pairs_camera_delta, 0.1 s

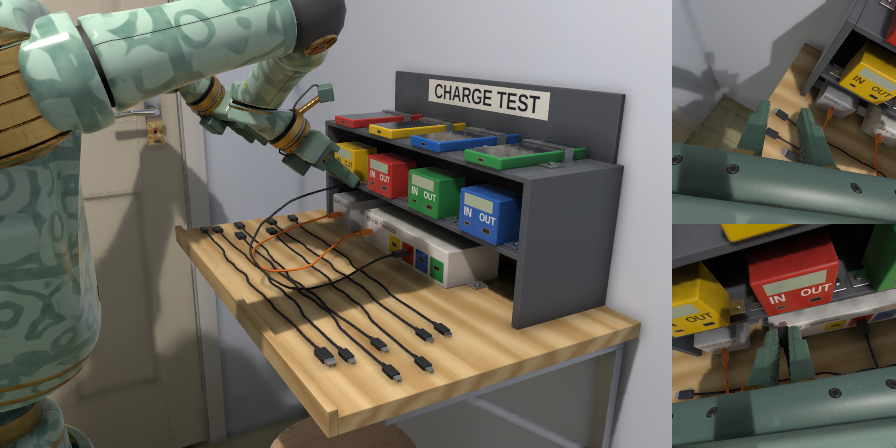R 21 -78 1037, 69 51 52, 44 27 -86, 11. L -151 -165 1158, 55 43 71, 71 20 -67, 30. Base. Camera 372, -1 -95 -30

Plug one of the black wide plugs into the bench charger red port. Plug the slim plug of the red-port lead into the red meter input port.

R: position x=+5 y=+3 z=+1 rotation rx=+0.1 ry=-0.1 rz=-0.1 grip=-11 | L: position x=-3 y=-1 z=+2 rotation rx=+0.5 ry=-1.1 rz=+0.2 | base forward=+0 left=+0 turn_left=+0.0
